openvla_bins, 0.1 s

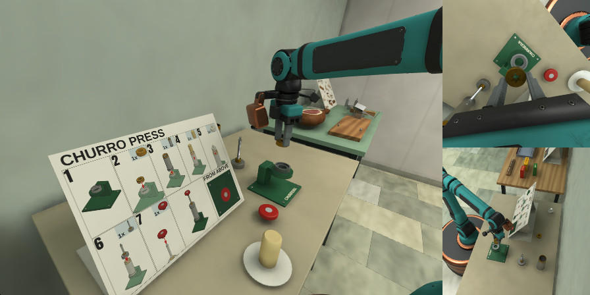R 197 -26 665, 3 90 43, 26 41 -87, 41. Base. Camera 435, 5 -91 -41

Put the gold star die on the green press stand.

129 136 131 128 128 128 71 128 128 128
